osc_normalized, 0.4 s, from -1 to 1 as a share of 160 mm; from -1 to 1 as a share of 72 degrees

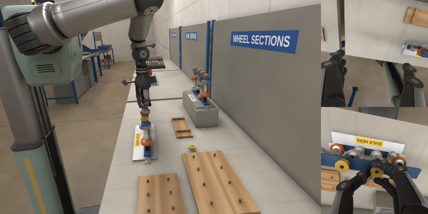R 402 -25 173, 1 0 -100, -14 99 -1, 23, tips 0 -16 144, 23 1 142, 0 25 148, -23 4 142. L 425 331 301, 0 0 -100, 0 -100 0, 126, tips 0 76 145, 23 -74 147, 0 -74 147, -23 -74 147. Base. Camera 333 -915 488, 15 93 -35, 98 -17 -5

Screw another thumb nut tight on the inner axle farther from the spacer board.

[-0.009, -0.001, 0.001, 0.002, -0.001, -0.432, 0.87, 0.000, -0.031, 0.014, 0.000, 0.019, 0.009, 0.000, 0.023, 0.008, 0.000, 0.016, 0.002, -0.002, -0.001, 0.001, 0.000, 0.000, 0.000, -1.00, 0.000, 0.000, 0.000, 0.000, 0.000, 0.000, 0.000, 0.000, 0.000, 0.000, 0.000, 0.000, 0.000, 0.000, 0.000]
